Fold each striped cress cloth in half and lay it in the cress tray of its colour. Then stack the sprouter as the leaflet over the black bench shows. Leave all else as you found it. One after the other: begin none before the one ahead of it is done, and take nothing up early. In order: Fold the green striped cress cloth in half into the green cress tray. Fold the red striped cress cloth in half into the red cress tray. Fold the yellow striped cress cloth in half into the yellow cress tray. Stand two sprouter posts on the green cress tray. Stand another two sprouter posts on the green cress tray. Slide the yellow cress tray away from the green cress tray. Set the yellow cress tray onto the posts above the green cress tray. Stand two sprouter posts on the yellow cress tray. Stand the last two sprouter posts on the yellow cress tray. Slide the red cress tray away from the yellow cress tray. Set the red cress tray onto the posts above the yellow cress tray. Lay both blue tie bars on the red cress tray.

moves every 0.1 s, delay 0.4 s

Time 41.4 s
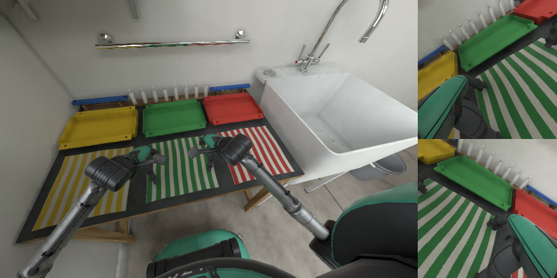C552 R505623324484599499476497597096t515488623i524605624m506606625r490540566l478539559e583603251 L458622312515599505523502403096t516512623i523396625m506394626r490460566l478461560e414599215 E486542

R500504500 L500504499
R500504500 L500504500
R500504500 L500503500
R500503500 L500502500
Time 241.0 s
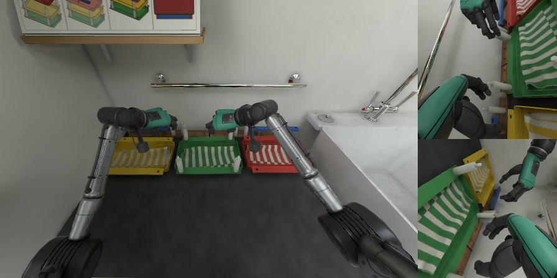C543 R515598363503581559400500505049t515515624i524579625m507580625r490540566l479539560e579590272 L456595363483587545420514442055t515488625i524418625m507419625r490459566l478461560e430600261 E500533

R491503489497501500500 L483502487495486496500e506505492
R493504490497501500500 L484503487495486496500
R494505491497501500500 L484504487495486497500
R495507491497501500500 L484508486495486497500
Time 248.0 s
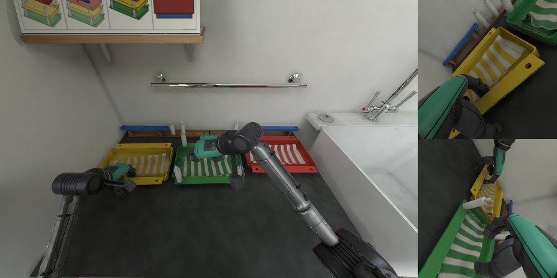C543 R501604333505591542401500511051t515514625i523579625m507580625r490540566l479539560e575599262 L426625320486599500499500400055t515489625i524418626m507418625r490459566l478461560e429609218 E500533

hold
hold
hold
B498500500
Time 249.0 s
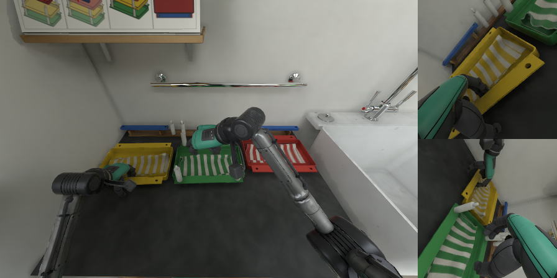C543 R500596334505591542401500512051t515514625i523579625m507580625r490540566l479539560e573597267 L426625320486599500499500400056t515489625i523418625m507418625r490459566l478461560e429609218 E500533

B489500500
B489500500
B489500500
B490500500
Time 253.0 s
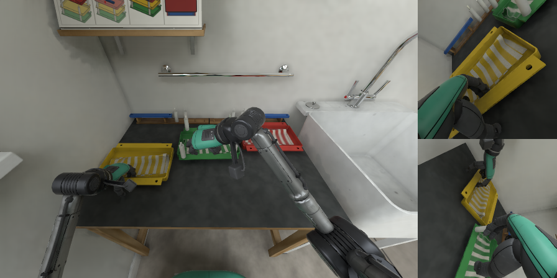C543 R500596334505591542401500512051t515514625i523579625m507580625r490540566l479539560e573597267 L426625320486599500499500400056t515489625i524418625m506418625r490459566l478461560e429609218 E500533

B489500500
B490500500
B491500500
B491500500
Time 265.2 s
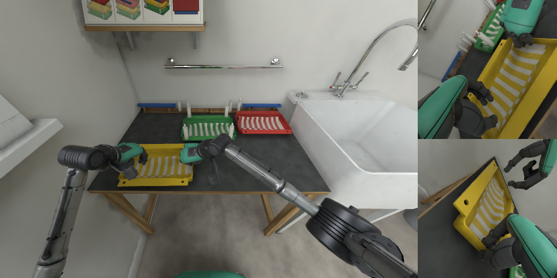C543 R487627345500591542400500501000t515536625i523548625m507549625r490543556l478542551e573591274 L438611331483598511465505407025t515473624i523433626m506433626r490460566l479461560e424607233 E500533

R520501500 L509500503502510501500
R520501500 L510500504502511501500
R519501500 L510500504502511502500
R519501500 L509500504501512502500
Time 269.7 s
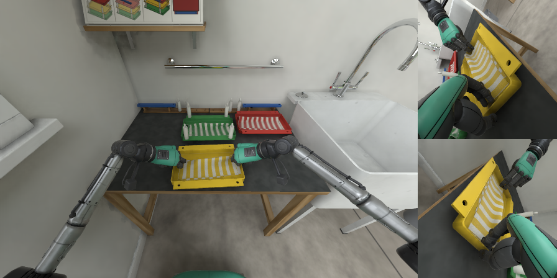C543 R537627345500591542400500501000t515536625i524548625m508550625r490543556l478542551e606583258 L467624342498590543400500496020t515471624i523436625m506436625r490460566l478461560e417602248 E500533

Lm500504500
Lt500497500i501504500m500504500
Lt500497500i501504500m500504500
Lt500497500i500504500m500504500
Lt500497500i500505500m500505500
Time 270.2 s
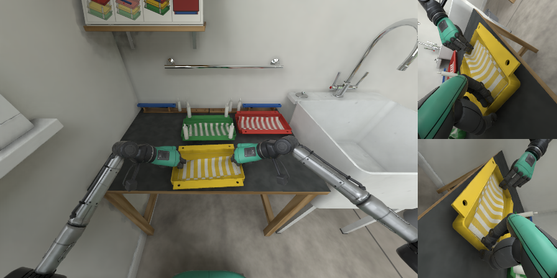C543 R537627345500591542400500501000t515536625i524548625m508550625r490543556l478542551e606583258 L467625342499590543400500496016t515469624i523437625m506438625r490460566l478461560e417602247 E500533

Lt500502500i500505500m500505500
Li500505500m500505500
Lt499500500i500504500m500501500
Lt500492499i499502499m500502499r500500499l500500499
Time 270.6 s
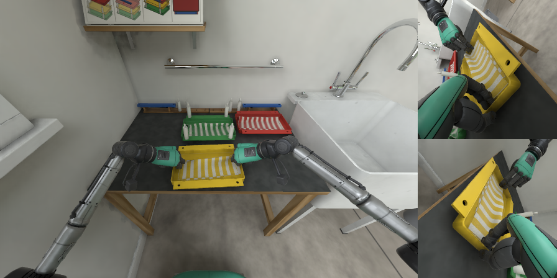C543 R537627345500591542400500501000t515536625i524548625m508550625r490543556l478542551e606583258 L467625342499590543400500496008t515466624i524442625m506443625r490460566l478461560e417602247 E500533

Lt501485496i499505497m500504497r500500497l501500497
Lt502482494i498506497m499507496
Lr500500497l501499497
Li499506498r500500497l501500497
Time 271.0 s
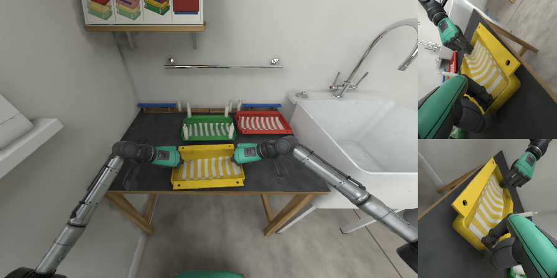C543 R537627345500591542400500501000t515536625i524548625m508550625r490543556l478542551e606583258 L467625342499590543400500496004t515467624i524447626m506448625r490460566l478461560e417602247 E500533

Lr500500497l500500498
Lr500500497l500500498
Lr500500497l500500498
Lt501492498i499503499m500503499r500500499l500500499
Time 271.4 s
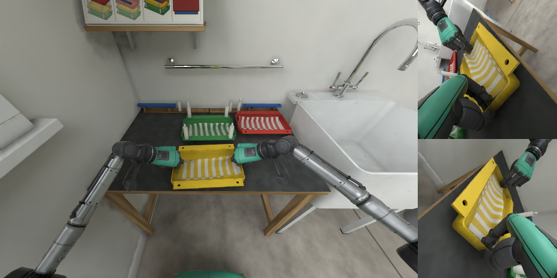C543 R537627345500591542400500501000t515536625i524548625m508550625r490543556l478542551e606583258 L467625342498590543400500496000t515462624i523449624m506449624r490460563l479460557e417602247 E500533

Lt499500500i499500500m500500501r500500502l500500501
Lt500501500i500499500m500499500r500500502
Lt500501500i500498500m500498500
Lt500501499i501497500m500497499
Lt500502500i500496500m500497500
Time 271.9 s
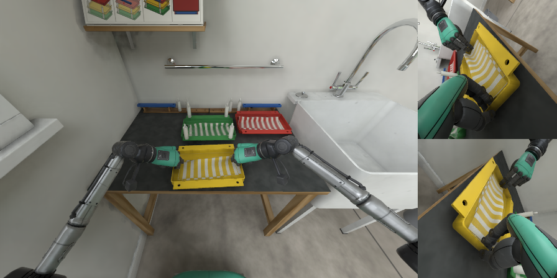C543 R537627345500591542400500501000t515536625i524548625m508550625r490543556l478542551e606583258 L467625342498590543400500496000t515463624i523449624m505449625r490460559l479460554e417602247 E500533

Lt500504500i501495501m500497500
Lt500502500i500495501
Lt501500500i501495501
hold
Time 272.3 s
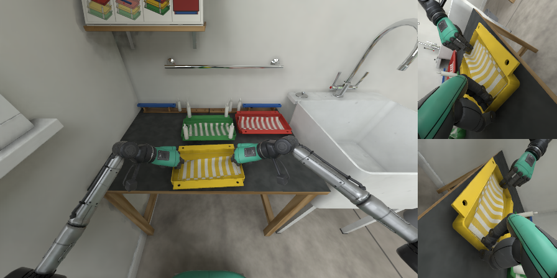C543 R537627345500591542400500501000t515536625i524548625m508550625r490543556l478542551e606583258 L467625342498590543400500496003t514465624i523448624m505446624r490460561l478460555e417602247 E500533

L500502501t500498500
L499504501t500499500
L498505501t500495500i500501501m501503500r500500505l500501505
R500502500
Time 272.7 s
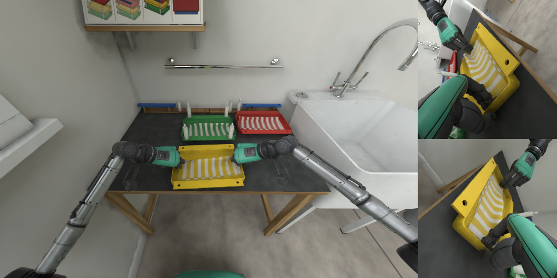C543 R537627345500591542400500501000t515536625i524548625m508550625r490543556l478542551e606583258 L467625342498590543400500496008t515467624i523444624m505444625r490460561l478460555e417602247 E500533

Lt500496500i500502501m501503500
Lt500501500i500503501m500504501
Li500504501
Lt500498499i501500500m500499500
Lt501490498i500501498m500502498r500499499l501500499
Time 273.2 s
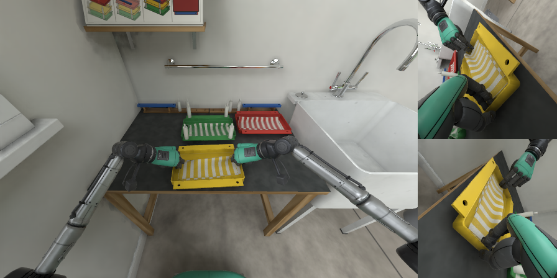C543 R537627345500591542400500501000t515536625i524548625m508550625r490543556l478542551e606583258 L467625342499590543400501496004t515464624i523444625m506446625r490460565l478461559e417602248 E500533

Lt501484495i499504497m499505496r500500497l501500497
Lt502482494i499506497m499507496
Lr500500497l501500497
Lr500500497l501499497
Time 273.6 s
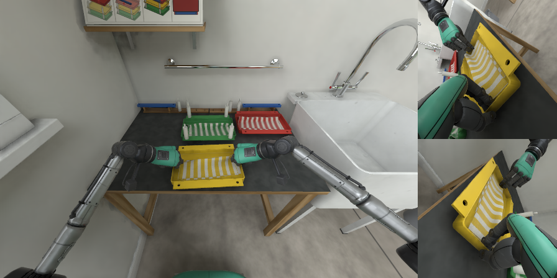C543 R537627345500591542400500501000t515536625i524548625m508550625r490543556l478542551e606583258 L467625342499590543400501496002t515465624i523448626m506448626r490460566l478461560e417602248 E500533

hold
Lr500500497l500500498
Lr499500497l500500498
hold
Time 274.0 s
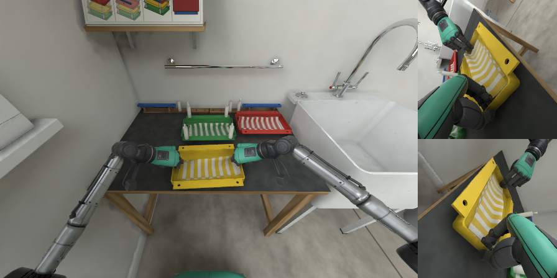C543 R537627345500591542400500501000t515536625i524548625m508550625r490543556l478542551e606583258 L467625342499590543400501496000t515462624i523448624m506448625r491460562l479461556e417602248 E500533

L499504500
R500499500 L499502500r500499498l500499498
R500497500 L499499500
R500494500 L500496500
R500490500 L500493500t501484494m500508496r500498499l500499499
R500489500t502517495i497492497 L500490500t501486495i498505498m500507496
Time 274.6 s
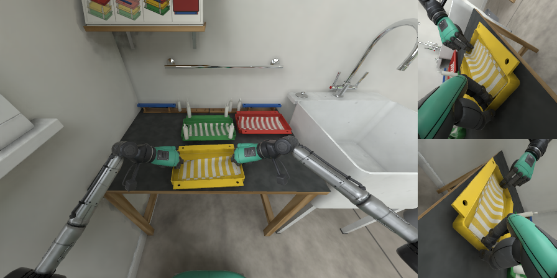C543 R537627345500591542400500501000t515536625i524548625m508550625r490543556l478542551e606583258 L467625342499590543400501496000t515462624i523448624m506448625r490460558l479460553e417602248 E500533

R500489500t501515495i498493497m498494497 L499489500t500490497i499503499m499505498
R500491500 L499490500r499499500
R500493500t501516495 L500492500t501489496i499504498m499506497
R500496499t502518494i497493497m499493496 Lt501487495i499506498m500508496
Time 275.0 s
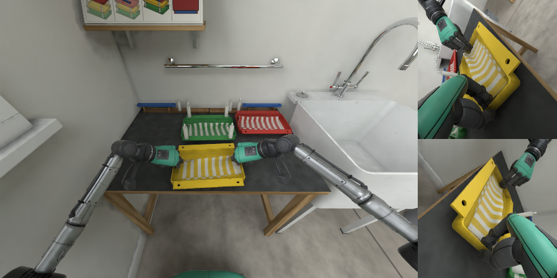C543 R537625344500591542400500501000t515536625i524548625m508550625r490543556l478542551e607583257 L467624341498591542400500496000t515461624i524448624m506448625r490459556l478459551e417601247 E500533

Rt502520493m499492496 Lt501486494m500509495
Rt502521492i497492497 Lt501485494i499507497
hold
hold
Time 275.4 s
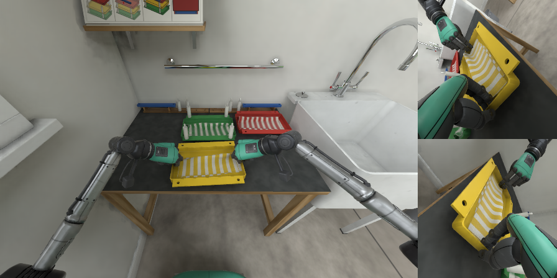C543 R537622345500591542400500502000t515536625i525548625m506550625r490543556l478542551e607582258 L466620342498590543400500496000t515461624i523447625m506447625r490457556l478459551e416601249 E500533

R500496500 L500495499
R500491499 L500490499
R500487499 L500486500
R501486499 L500485500
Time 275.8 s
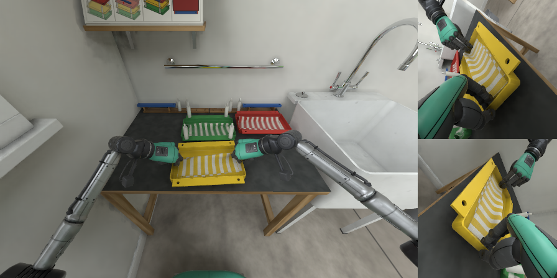C543 R537621344500591542400500502000t515536625i525548625m506549625r490543556l478542551e607582258 L467620342498590543400500496000t515461624i524448624m507448625r490457556l478459551e416601249 E500533

R501484499 L500483501500501501500
R500482499 L500481500
R500482500 L500481500e502497508
R500482500500500501500 L500481500
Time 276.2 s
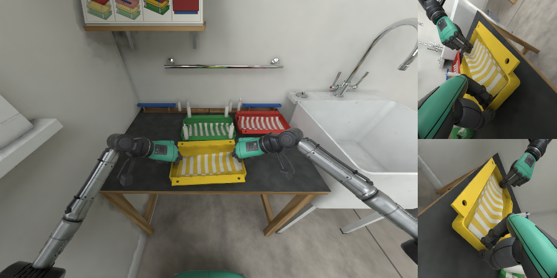C543 R537619344500591542400500502000t515536625i525548625m506550625r490543556l478542551e607581258 L467617342498591542400500496000t515461624i524448624m507448625r490457556l478459551e416600250 E500533

R501482500 L500482501
R501482500 L500481501
R501483500 L500481502
R500482501500501500500 L500482502
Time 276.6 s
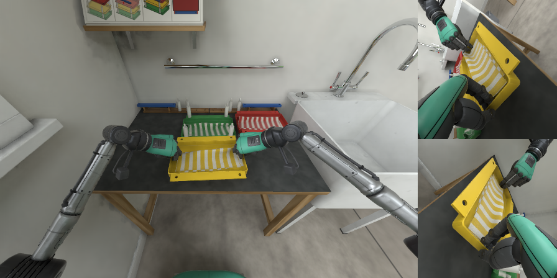C543 R537612344500591542400500502000t515536625i526548625m506550625r490543556l478542551e608579259 L466610342498590543400499497000t515461624i524448624m507448625r490457556l478459551e416599253 E500533

R500482502 L500482503500501500500
R501482502 L500482504t501485494i498505498
R501482503 L501483504
R501484503 L501484504
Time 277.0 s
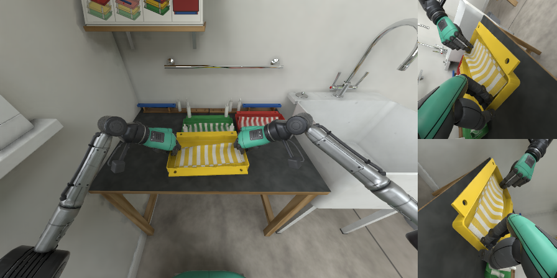C543 R537605344499591542400499502000t515536625i526548625m506550625r490543556l478542551e609577261 L467603342498590543400499497000t515461624i524448624m507448625r490457556l478459551e416597256 E500533

R500486502 L501486503
R500489502 L500488503
R500493501
L500497500
